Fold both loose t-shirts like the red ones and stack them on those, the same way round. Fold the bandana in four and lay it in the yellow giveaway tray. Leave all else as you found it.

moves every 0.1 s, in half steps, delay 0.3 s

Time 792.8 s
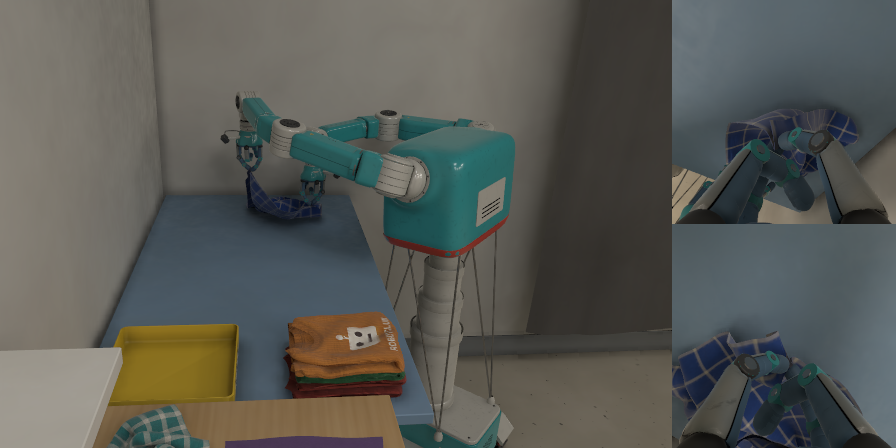C522 R490676719500600495408498462000t500497620i483500579m500509623r402500606e552618759 L439647717500600499401501513000t500503619i483500579m500491623r402500606e474606655

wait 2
R503482501500498500500 L504488494501496502500
R507466506500494500500 L509476490501490502500
R507452508501492502500 L514468486500486500500
R508448510503492501500 L516464485500482500500
R507442512502492499500 L516460481500480500500
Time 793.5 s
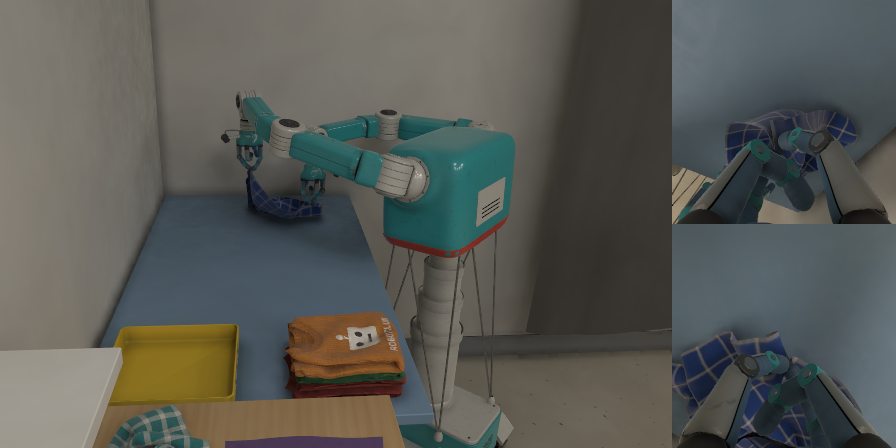C522 R491673719501600495408498460000t500497620i483500579m500509623r402500606e552616760 L439645716500600500400500509000t500503619i483500579m500491623r402500606e473605654

R508436514500490500500 L517458478500480500500
R510430515500488500500 L520454479500478500500
R510426515503488501500 L522450479500476500500
R510422515503488501500 L523446476502474499500e501470474
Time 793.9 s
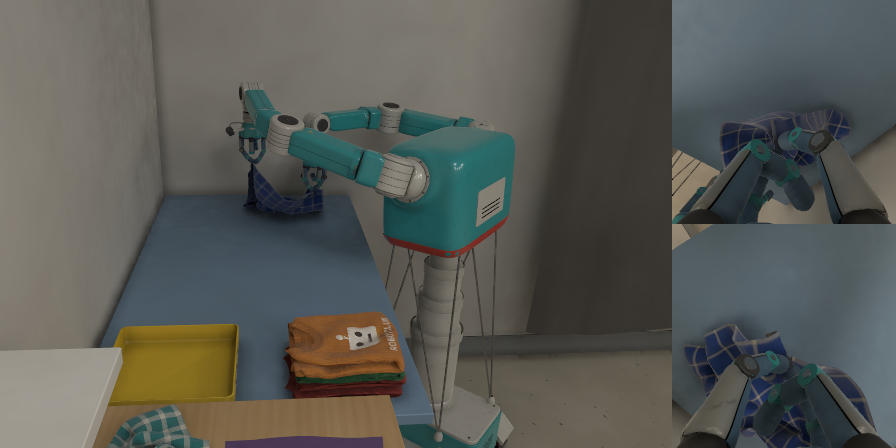C522 R492661722501600495411498454000t500497620i483500579m500509623r402500606e554610762 L442637712500600500400500495000t500503619i483500579m500491623r402500606e472601649

R512420515502486499500 L522446474500472500500e504468473
R513416516502486499500 L524442473500472500500e507460474
R512414519503486501500 L524442473500472500500e510458475
R512414519503488501500 L523442472500472500500e513454473
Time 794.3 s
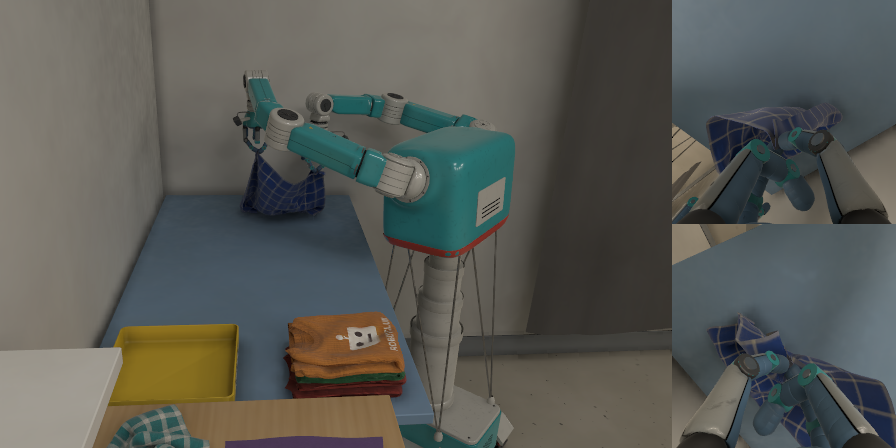C522 R494647725501600496415499447000t500497620i483500579m500509623r402500606e555604763 L446628708500600500402500478000t500503619i483500579m500491623r402500606e472597645

R510420515500488500500 L522448474500474500500e515458477
R508450510500492500500 L514466486500484500500
L505486496500494500500
R500498500
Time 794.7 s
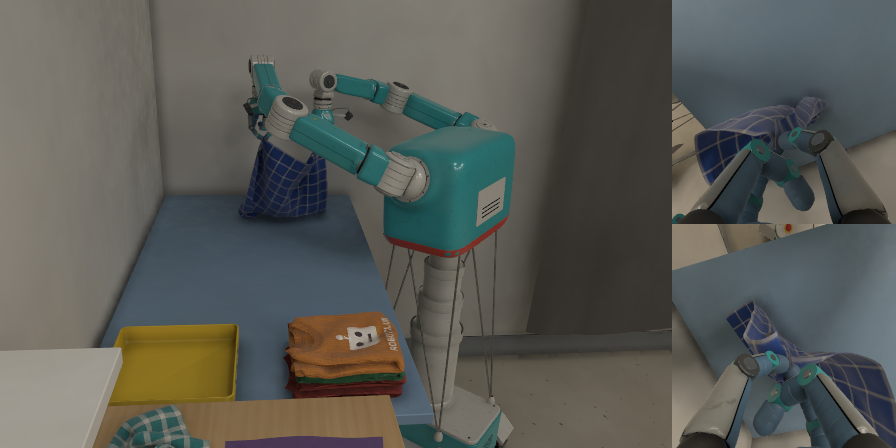C522 R496627730501600497422499438000t500497620i483500579m500509623r402500606e558592762 L452615702500600500410500456000t500503619i483500579m500491623r402500606e475585638

hold
hold
hold
hold
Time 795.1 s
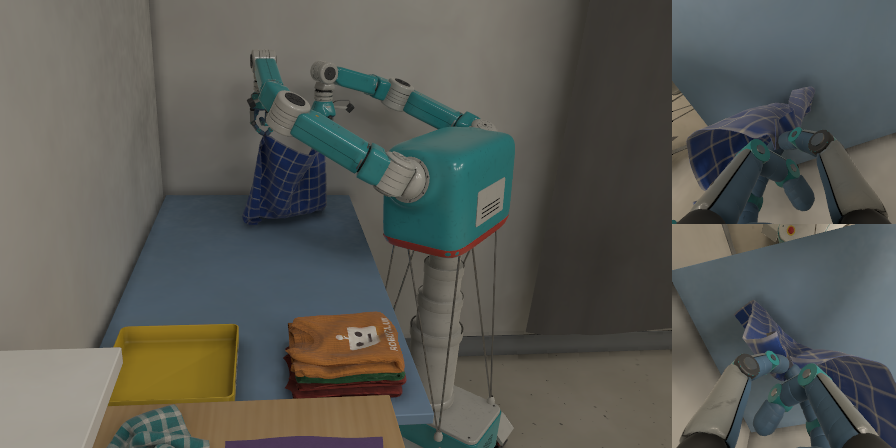C522 R496625730501600498423499437000t500497620i483500579m500509623r402500606e558591762 L452614701500600500411500454000t500503619i483500579m500491623r402500606e476585637

hold
hold
R507462506501494502500 L510474487500488500500e509478490
R510430515503488501500 L520452479499478498500e519462482
R515418516503488501500e518446480 L525442475500474500500e519460482
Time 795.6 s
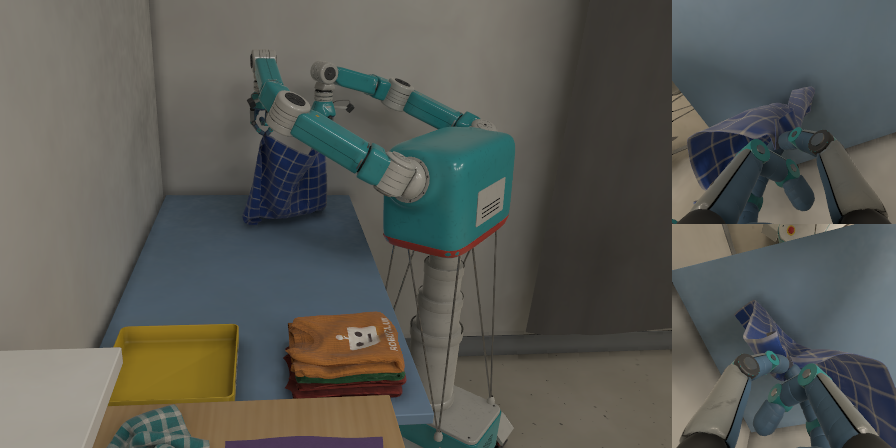C522 R496625730501600498423499437000t500497620i483500579m500509623r402500606e559591762 L452614701500600500411500454000t500503619i483500579m500491623r402500606e476585637

R511424513503488501500e518448476 L522448474500474500500e519464482
R508428514503488501500 L519452478500476500500e518468485
R510434513502490499500 L518456480500478500500e518470486
R511440511500490500500 L516458481500480500500e521472488
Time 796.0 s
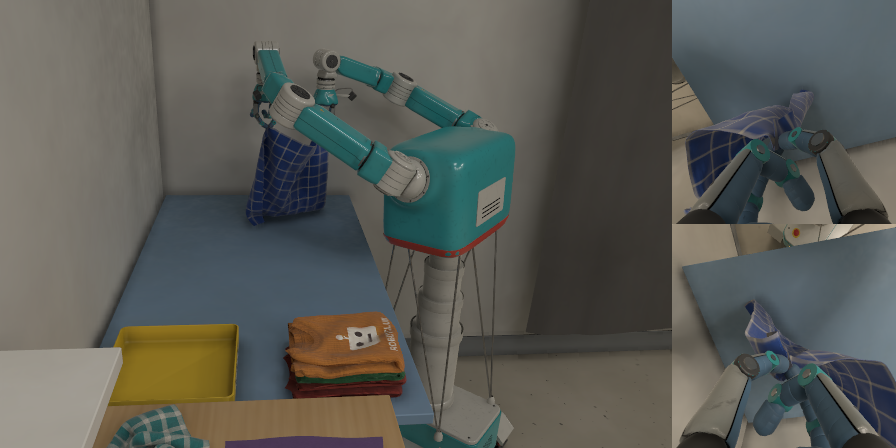C522 R498612733500600499428499431000t500497620i483500579m500509623r402500606e562582758 L456605697500600500420500441000t500503619i483500579m500491623r402500606e480576634

R510446509501492502500 L514462482500482500500e517476489
R507454508502494499500e507474463 L514468486500484500500e516480492
R505460509502494499500e509472456 L511472489500488500500e512484493
R503476503e506484472 L507484491500494500500e507492495
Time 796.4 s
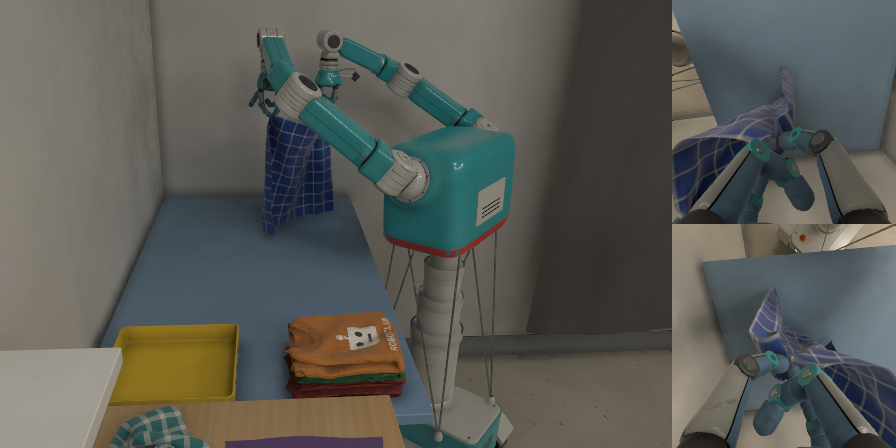C522 R500600736500600499433500426000t500497620i483500579m500509623r402500606e563577754 L459597693500600500429500430000t500503619i483500579m500491623r402500606e483572632

hold
R500498500
hold
hold
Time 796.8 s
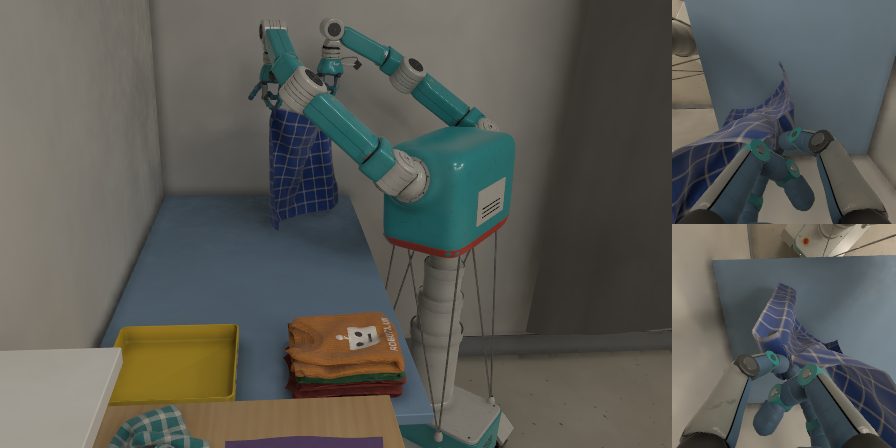C522 R501592738500600500436500423000t500497620i483500579m500509623r402500606e564572746 L461592691500600500435500424000t500503619i483500579m500491623r402500606e485568630

hold
L502496499
hold
hold
